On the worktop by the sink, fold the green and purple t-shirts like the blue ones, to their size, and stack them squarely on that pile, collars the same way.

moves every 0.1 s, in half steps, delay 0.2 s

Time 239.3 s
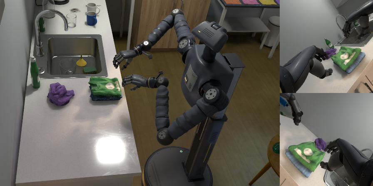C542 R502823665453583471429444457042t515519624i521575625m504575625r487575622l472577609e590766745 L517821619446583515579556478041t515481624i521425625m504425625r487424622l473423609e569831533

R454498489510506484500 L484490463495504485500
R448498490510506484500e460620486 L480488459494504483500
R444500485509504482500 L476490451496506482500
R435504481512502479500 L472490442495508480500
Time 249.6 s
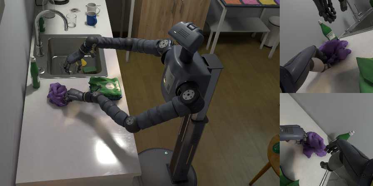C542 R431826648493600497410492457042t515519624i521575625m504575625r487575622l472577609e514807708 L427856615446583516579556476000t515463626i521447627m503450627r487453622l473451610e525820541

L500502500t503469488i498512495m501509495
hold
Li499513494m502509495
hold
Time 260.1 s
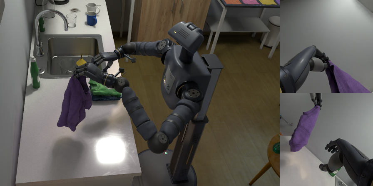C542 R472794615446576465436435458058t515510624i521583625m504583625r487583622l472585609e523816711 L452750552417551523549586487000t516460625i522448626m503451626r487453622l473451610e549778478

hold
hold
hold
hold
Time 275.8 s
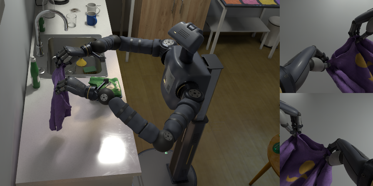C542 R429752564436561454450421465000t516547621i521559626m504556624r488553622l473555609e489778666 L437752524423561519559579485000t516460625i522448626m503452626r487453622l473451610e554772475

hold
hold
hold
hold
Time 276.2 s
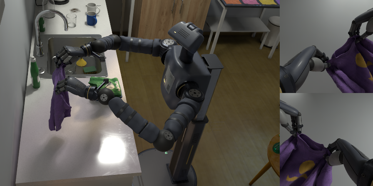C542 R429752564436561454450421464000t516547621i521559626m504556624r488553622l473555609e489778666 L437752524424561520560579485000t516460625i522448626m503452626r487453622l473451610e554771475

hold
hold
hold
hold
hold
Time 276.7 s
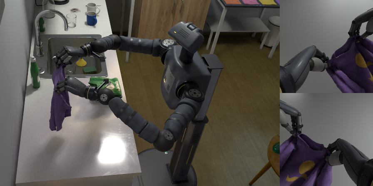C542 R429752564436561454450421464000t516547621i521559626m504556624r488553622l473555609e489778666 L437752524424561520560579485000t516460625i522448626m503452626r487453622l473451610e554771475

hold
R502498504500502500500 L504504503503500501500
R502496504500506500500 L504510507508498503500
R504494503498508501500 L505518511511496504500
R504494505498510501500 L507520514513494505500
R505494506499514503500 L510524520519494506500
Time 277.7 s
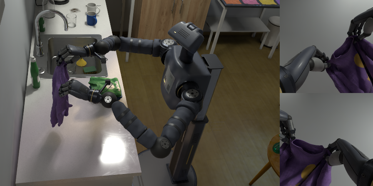C542 R431750566430560462447420471000t516547621i521559626m504556624r488553622l473555609e489778663 L439758529419553525555583503000t516460625i522448626m503452626r487453622l473451610e553784476

R508492503499516503500 L510524529523492506500
R508492503499516503500 L510522529523490506500
R508492503499516503500 L509520527524490508500
R507490501499516503500 L510520529522492509500e490560538
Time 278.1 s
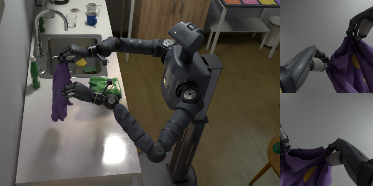C542 R432748567424558470446418478000t516547621i521559626m504556624r488553622l473555609e489777660 L441764535415544528550584521000t516460625i522448626m503452626r487453622l473451610e551799481

R507490501499516503500 L510520529521492507500
R507492501499516503500e500486482 L510518529523492506500
R509494500500514504500 L508516530524492508500
R508494503500516504500 L509516531524492508500
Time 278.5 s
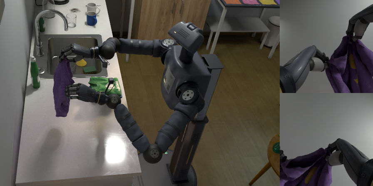C542 R433746567420556478446417486000t516547621i521559626m504556624r488553622l473555609e489776655 L443768541411534530543581539000t516460625i522448626m503452626r487453622l473451610e548813490

R508492503499516503500 L509516531523490506500
R507492501501516502500 L508514530523490506500
R507492501501514502500 L508512530522492509500
R509494500499514503500 L509512531522492509500
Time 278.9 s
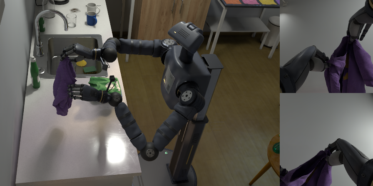C542 R434745568417554487447416492000t516547621i521559626m504556624r488553622l473555609e489774651 L444770547407523529536575556000t516460625i522448626m503452626r487453622l473451610e547825502

R507494501499516503500 L509512531523490506500e498536565
R507494501500516504500 L509512531523490506500e498530563
R507492501500516504500 L507512532523492506500e497522553
R508494498501514502500 L505510529521494507500e495512540
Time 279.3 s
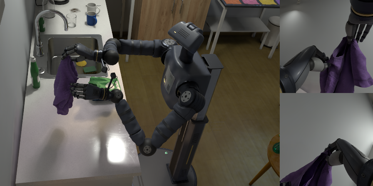C542 R436743568415552497448415498000t516547621i521559626m504556624r488553622l473555609e489772646 L446773554404513525528566570000t516460625i522448626m503452626r487453622l473451610e546834516

R506494499501512502500 L505506524517494507500e494506529
R504498500501508502500 L504504518513494505500e494502521
R503498501501506502500 L504502513510496502500e494498510
L502500508
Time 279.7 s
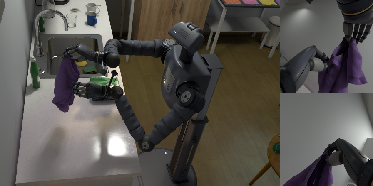C542 R437742568414551505449414503000t515547621i521559626m504556624r488553622l473555609e490770641 L447774559403505522521556580000t516460625i522448626m503452626r487453622l473451610e545838526

hold
hold
hold
hold
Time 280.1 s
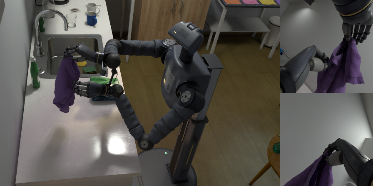C542 R437742569414550507450413504000t515547621i521559626m504556624r488553622l473555609e490769640 L448774561402504521520554582000t516460625i522448626m503452626r487453622l473451610e544837527

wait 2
Lt501481492i498510496m501503497r500496500l499496500
Lt500499497i499496499m500490499r499485502l497486501
Lt499514499i499485499m500478501r500483500l498477501
Lt499518500i500484500m501483500r500483499l500484500
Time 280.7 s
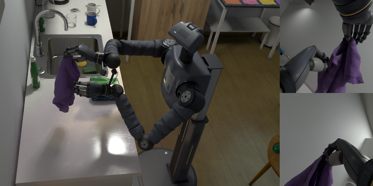C542 R437742569414550507450413504000t515547621i521559626m504556624r488553622l473555609e490769640 L448774561402504521520554582000t516459625i522447626m503451626r487453622l473451610e544837527

Lt499517501i500486500m501488500r501489499
Lt500507500i500494500l502496499
Li500499500l501497499
hold
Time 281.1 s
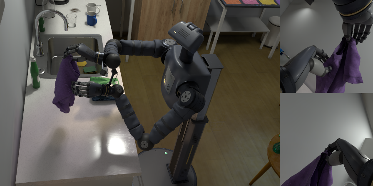C542 R437742569414550507450413504000t515547621i521559626m504556624r488553622l473555609e490769640 L448774561402504521520554582028t515475624i521431626m504432625r487432622l471431610e544837527

hold
Lt500502500i500498500m500498500r500497500l500497500
Lt500510500i500490500m500490500r500489500l501491500
Lt500515501i500485500m500485500r500487500l500485500
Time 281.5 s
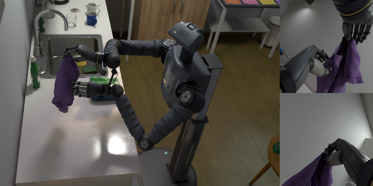C542 R437742569414550507450413504000t515547621i521559626m504556624r488553622l473555609e490769640 L448774561402504521520554582032t515476624i521430626m504430625r488430622l472428609e544837527

Lt500513500r500488500
Lt500507500
hold
hold
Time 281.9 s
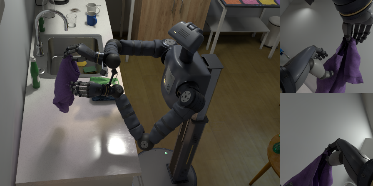C542 R437742569414550507450413504000t515547621i521559626m504556624r488553622l473555609e490769640 L448774561402504521520554582060t515491625i521416626m504415625r487416622l472413609e544837527

hold
hold
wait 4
L504502498e502498490
L509504496t500501500i500499500m500499500r500499500l500499500e504496480
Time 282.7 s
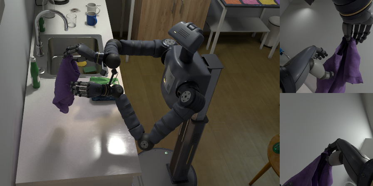C542 R437742569414550507450413504000t515547621i521559626m504556624r488553622l473555609e490769640 L448774561402504521520554582062t515492624i521415626m504415625r487414622l472412609e544837527

L514506493e506496475
L518510491i500499500m500499500l500499500e509498473
L522512489e517504476
L523514489t500501500i500499500m500499500r500499500l500499500
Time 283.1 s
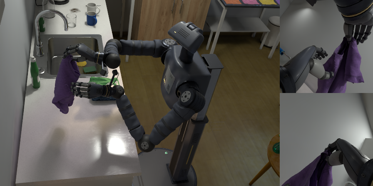C542 R437742569414550507450413504000t515547621i521559626m504556624r488553622l473555609e490769640 L449775560402504521520554582063t515493624i521414626m504414625r487414622l472411609e545837524

L526516490
L525514488t500501500i500498500m500499500r500498500
L523514489m500499500
L520510490
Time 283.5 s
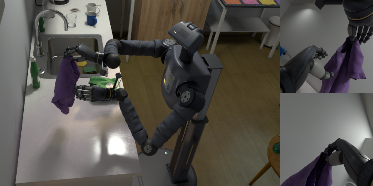C542 R437742569414550507450413504000t515547621i521559626m504556624r488553622l473555609e490769640 L454778557402504521520554582065t515493625i521413626m504413625r487413622l472410609e549838520

L514508493
L511506495
hold
hold
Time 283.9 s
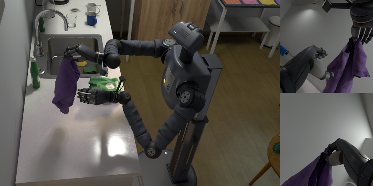C542 R437742569414550507450413504000t515547621i521559626m504556624r488553622l473555609e490769640 L458781555402504521520554582067t515494625i521412626m504412625r487411622l472410609e554840517

hold
hold
hold
hold
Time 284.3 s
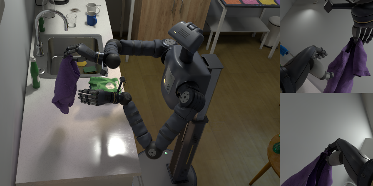C542 R437742569414550507450413504000t515547621i521559626m504556624r488553622l473555609e490769640 L459781555402504521520554582067t515494625i521412626m504412625r487411622l472410609e555841517

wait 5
L500500504505496502500t500501500m500499500l501499500
L499502512510494502500t500502500i500499500r500499500
L498504519517490503500m500499500e485508543
L497504521521488503500i500499500m500498500r500498500l500498499e476500543
L494504525526486503500t500501500e468494544
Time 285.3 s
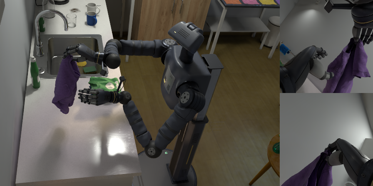C542 R437742568414550507450413503000t515547621i521559626m504556624r488553622l473555609e490769640 L459781555402503519518552584067t515494625i521412626m504412625r487411622l473410609e554842520

L494506525529484504500t500501500i500499500l499497499e466490548
L494506525526484503500e471492554
L496504524521486503500t500501500i500499500m500499500l499496499e479496557
L496502520519488502500
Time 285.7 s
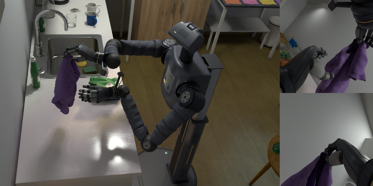C542 R437742569414550507450413504000t515547621i521559626m504556624r488553622l473555609e490769640 L458782560400497509507535594070t515496625i521411626m504410625r487409622l473411609e548841530

L496502515514490502500
L495502512510494502500e487492520
L495502507e487490500
L490500503e485486492
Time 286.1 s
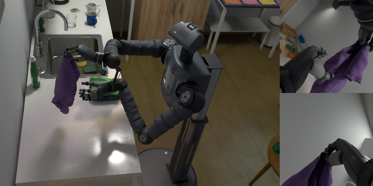C542 R437742569414550507450413504000t515547621i521559626m504556624r488553622l473555609e490769640 L457783564400495499498521598072t515497625i521410626m504409625r487409622l472408608e544840541

L482500500i500498500e484486490
L474498497500500500500t500496500i500501500m500501500e483484493
L470500497t500499500i500501500
L469498495t500495500i500502500m500502500
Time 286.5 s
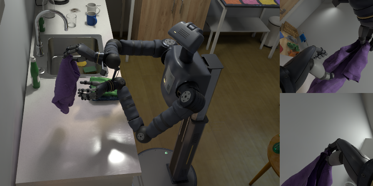C542 R437742569414550507450413504000t515547621i521559626m504556624r488553622l473555609e490769640 L455783565400494497496519598072t515497625i521410626m504409625r487409622l472408608e541838540

L473500495t500502500i500500499m500501500
L479500494
L486500498i500499500m500499500
L493498499
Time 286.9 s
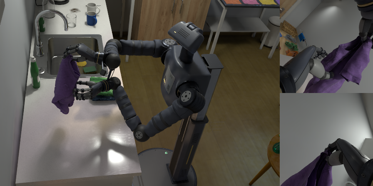C542 R437742569414550507450413504000t515547621i521559626m504556624r488553622l473555609e490769640 L448783564400494497496519598068t515493625i521411626m504411625r487409622l472408608e539835540

hold
hold
hold
hold
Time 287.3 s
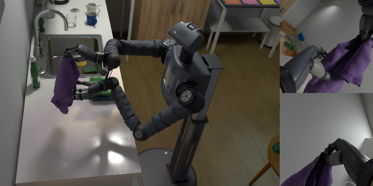C542 R437742569414550507450413504000t515547621i521559626m504556624r488553622l473555609e490769640 L446783564400494497496519598071t515496625i521410626m504410625r487409622l472408608e538835540

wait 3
Lt500496500i500504500m500504500r500504500l500504501
hold
Lt501500500i500499500m499500500r500505500l500505501
Lt501492500i500504500m500502500r500505500l500505500
Lt501483499i500509500m500505500
Lt501476497i499513499m500508499
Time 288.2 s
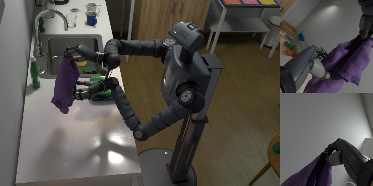C542 R437742569414550507450413504000t515547621i521559626m504556624r488553622l473555609e490769640 L446783564400494497496519598065t515493625i521413626m504413625r487413622l472412609e538835540

Lt501479496i500513499m500510499r500506500l500504500
Lt500489498i500510499m500510499r500510500l500509500
Lt500497500i500505500m500506500l500507500
Lt499506502i500499500m500501500r500503500l500502500
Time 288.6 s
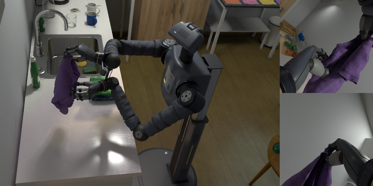C542 R437742569414550507450413504000t515547621i521559626m504556624r488553622l473555609e490769640 L446783564400494497496519598033t516471622i521425625m504421625r487418622l472417609e538835540

Lt499514503i500494501m500497501r500497499l500497500
Lt499515502i500493501m500496501r500495499l500496500
hold
hold
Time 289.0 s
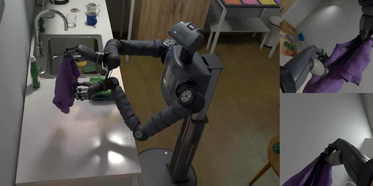C542 R437742569414550507450413504000t515547621i521559626m504556624r488553622l473555609e490769640 L446783564400494497496519598029t516471623i521429625m504426625r487426622l472423609e538835540

Lt500502500
hold
Lt500495500i500503500m500501500r500507500l500507500
Lt501486498i500507499m500503499
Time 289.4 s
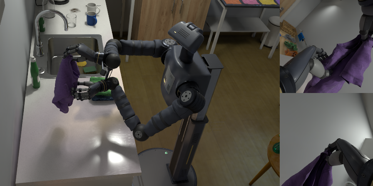C542 R437742569414550507450413504000t515547621i521559626m504556624r488553622l473555609e490769640 L446783564400494497496519598046t515484624i521423626m504422625r487421621l472420609e538835540

Lt501479496i500511498m500506499
Lt502480495i500511498m500507499r500504500l500503500
Lt501485496i500510498m500507499r500504500l500504500
Lt501491498i500507499m500506499r500506500l500505500
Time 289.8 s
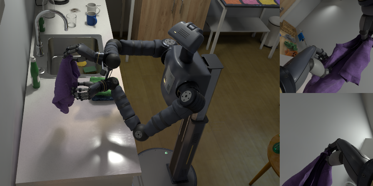C542 R437742569414550507450413504000t515547621i521559626m504556624r488553622l473555609e490769640 L446783564400494497496519598028t516471623i521430625m504425625r487428621l472426609e538835540

Lt500493499i500506499m500506499r500506500l500505500
Lt500494499i500505499m500505500r500505500l500505500
Lt500494498i500506499m500505500r500504500l500505500
Lt500494498i500507499m500504500r500504500l500504500
